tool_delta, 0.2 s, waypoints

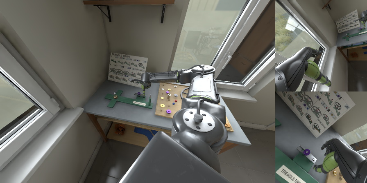R 59 530 597, 4 100 -1, 11 1 99, 42, tips 15 8 124, 15 87 126, 6 43 75, -10 40 66, -21 39 59. L -319 118 -161, -10 97 24, 35 26 -90, 96, tips 15 12 123, 21 -106 124, 4 -106 125, -13 -107 122, -28 -104 102. Base. Head -48 42. Camera 617, 0 67 74, 100 0 0

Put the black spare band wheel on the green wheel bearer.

R449503501501496506492t500506500i500496500m500500501r500501500l500500500 L501500500 B500500500
